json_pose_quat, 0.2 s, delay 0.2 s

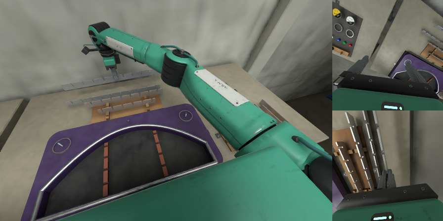R 747 75 953, -2 2 -100, 100 2 -2, 4. L 500 539 1194, 0 0 -100, 30 -95 0, 110. Base. Head -17 50. Camera 129 -19 1346, 61 -19 -77, -29 -96 0
{"right": {"position": [0.747, 0.075, 0.953], "rotation": [0.015, -0.698, -0.716, -0.001], "gripper": 0.004}, "left": {"position": [0.500, 0.539, 1.194], "rotation": [0.001, -0.988, -0.153, 0.001], "gripper": 0.110}, "base": [0.000, 0.000, 0.000], "head": [-0.296, 0.874]}

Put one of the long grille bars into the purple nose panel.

{"right": {"position": [0.747, 0.076, 0.969], "rotation": [0.015, -0.698, -0.716, 0.000], "gripper": 0.000}}
